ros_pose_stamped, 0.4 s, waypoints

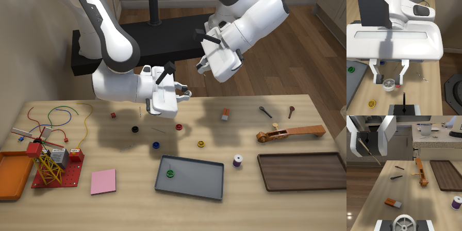R 709 -52 182, 14 97 -20, 99 -14 -1, 25. L 684 6 253, -6 -73 -68, -99 10 -2, 1. Camera 1274 -221 738, -64 15 -75, 23 97 -1
right_pose: {position: {x: 0.7090, y: -0.0523, z: 0.1820}, orientation: {x: -0.589, y: -0.505, z: -0.473, w: 0.418}}
right_gripper: {position: 0.0249}
left_pose: {position: {x: 0.6844, y: 0.0064, z: 0.2531}, orientation: {x: 0.611, y: -0.682, z: 0.274, w: 0.292}}
left_gripper: {position: 0.0008}

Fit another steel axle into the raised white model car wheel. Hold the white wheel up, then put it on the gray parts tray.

right_pose: {position: {x: 0.6998, y: -0.0379, z: 0.1943}, orientation: {x: -0.558, y: -0.511, z: -0.483, w: 0.441}}
right_gripper: {position: 0.0000}
left_pose: {position: {x: 0.6902, y: -0.0121, z: 0.2571}, orientation: {x: 0.607, y: -0.663, z: 0.297, w: 0.322}}
left_gripper: {position: 0.0000}
